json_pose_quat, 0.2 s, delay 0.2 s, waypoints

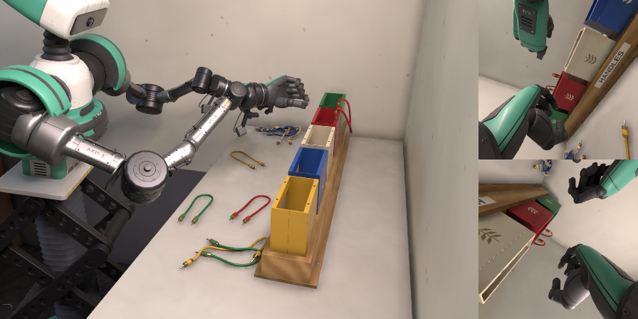R 680 117 264, 99 -10 -11, 10 99 0, 11, tips 18 29 106, 18 65 108, 6 44 74, -10 40 66, -22 39 59. L 548 269 168, 49 39 -78, -87 30 -40, 11, tips 17 -29 106, 18 -65 107, 7 -43 74, -10 -40 66, -21 -39 60. Base. Camera 588 -1080 641, -8 90 -42, 100 8 -1
{"right": {"position": [0.680, 0.117, 0.264], "rotation": [0.665, 0.040, 0.745, -0.034], "gripper": 0.011, "thumb": [0.018, 0.029, 0.106], "index": [0.018, 0.065, 0.108], "middle": [0.006, 0.044, 0.074], "ring": [-0.010, 0.040, 0.066], "little": [-0.022, 0.039, 0.059]}, "left": {"position": [0.548, 0.269, 0.168], "rotation": [0.334, -0.591, 0.734, -0.003], "gripper": 0.011, "thumb": [0.017, -0.029, 0.106], "index": [0.018, -0.065, 0.107], "middle": [0.007, -0.043, 0.074], "ring": [-0.010, -0.040, 0.066], "little": [-0.021, -0.039, 0.060]}, "base": [0.000, 0.000, 0.000]}

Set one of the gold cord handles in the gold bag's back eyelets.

{"right": {"position": [0.680, 0.117, 0.263], "rotation": [0.664, 0.039, 0.746, -0.036], "ring": [-0.010, 0.040, 0.065], "little": [-0.021, 0.039, 0.058]}, "left": {"position": [0.538, 0.271, 0.130], "rotation": [0.224, -0.694, 0.684, 0.004], "thumb": [0.017, -0.029, 0.107], "middle": [0.007, -0.043, 0.073], "ring": [-0.010, -0.040, 0.065], "little": [-0.022, -0.040, 0.059]}}
